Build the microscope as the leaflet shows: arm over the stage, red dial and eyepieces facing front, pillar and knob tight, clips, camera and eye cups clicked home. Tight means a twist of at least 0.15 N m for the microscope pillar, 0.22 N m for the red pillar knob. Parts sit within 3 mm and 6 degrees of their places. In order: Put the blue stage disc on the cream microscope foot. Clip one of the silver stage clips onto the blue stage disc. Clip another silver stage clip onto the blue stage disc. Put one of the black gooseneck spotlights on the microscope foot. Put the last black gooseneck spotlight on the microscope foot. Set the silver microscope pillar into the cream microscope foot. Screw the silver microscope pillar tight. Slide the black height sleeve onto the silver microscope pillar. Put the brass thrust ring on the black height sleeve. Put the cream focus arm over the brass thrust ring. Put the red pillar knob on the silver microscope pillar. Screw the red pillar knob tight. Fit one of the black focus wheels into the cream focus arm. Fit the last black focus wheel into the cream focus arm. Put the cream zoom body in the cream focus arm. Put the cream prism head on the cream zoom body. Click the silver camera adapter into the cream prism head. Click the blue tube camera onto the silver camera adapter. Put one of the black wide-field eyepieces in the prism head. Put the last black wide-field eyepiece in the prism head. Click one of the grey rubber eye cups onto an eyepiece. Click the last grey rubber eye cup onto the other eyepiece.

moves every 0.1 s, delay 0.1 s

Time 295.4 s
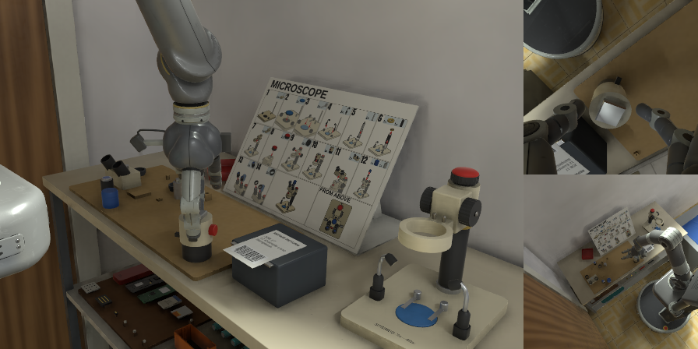C519 R470595465500600503499497600073t500451676i530625657m500547678r470623659e433441425

hold
R500500500
hold
Rt500504500m500496500r500502498
Rt500505500m500495500
Rt500505500m500495500
Rt500505500m500495500
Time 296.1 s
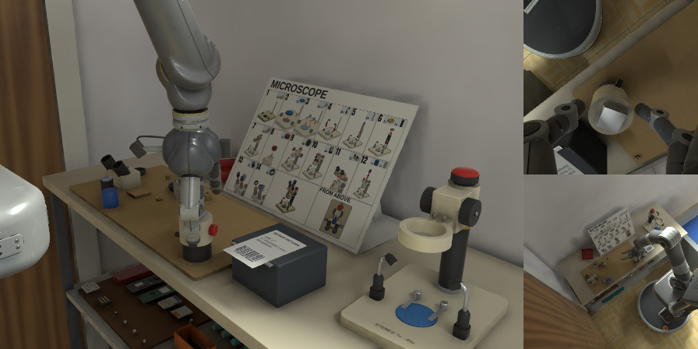C519 R470596465500600503499497600068t500453676i530625657m500545678r470622659e434442427

Rt500505500m500495500
Rt500505500m500495500
Rt500505500m500495500
Rt500505500m500495500
Rt500505499i500499501m500493499r500502498
Rt500517496i500496504m500475493r500499501
Rt500528491i500493506m500458484r500496504
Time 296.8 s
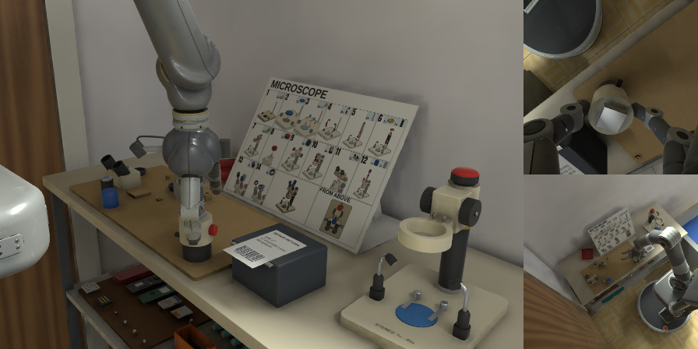C519 R470596465500600503499497600054t500460676i530625657m500538678r470622659e434442427

Rt500532489i500492507m500454480r500492506
Rt500533489i500490508m500453480r500491507
Ri500493505r500492506
Ri500494504r500492505
Ri500496503r500494504
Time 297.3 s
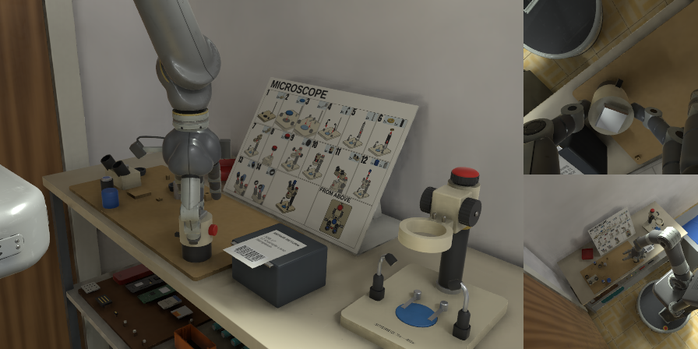C519 R470597465500600503499497600051t500462675i530612667m500536678r470612667e434442427

R500498500i500495503r500495503
Rr500494503
R500499500i500498501r500496502
Ri500497502r500496502
Ri500496502r500495502
R500492500
